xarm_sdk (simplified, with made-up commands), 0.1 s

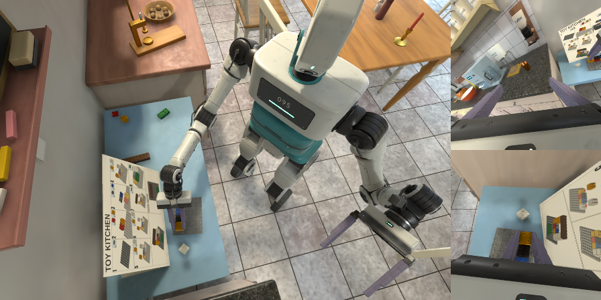R 619 -60 55, 39 41 -82, 73 -68 0, 30. L 397 406 406, 92 -13 -37, -30 -85 -43, 128. Base. Camera 626 170 1078, -35 -29 -89, -68 73 3
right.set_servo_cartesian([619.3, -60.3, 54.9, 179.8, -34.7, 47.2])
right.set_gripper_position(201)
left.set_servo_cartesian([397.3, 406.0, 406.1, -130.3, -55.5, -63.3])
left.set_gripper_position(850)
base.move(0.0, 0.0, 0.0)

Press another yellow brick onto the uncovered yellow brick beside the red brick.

right.set_servo_cartesian([618.4, -61.1, 53.5, 179.7, -34.7, 47.2])
right.set_gripper_position(0)
base.move(-0.1, 0.0, 0.0)
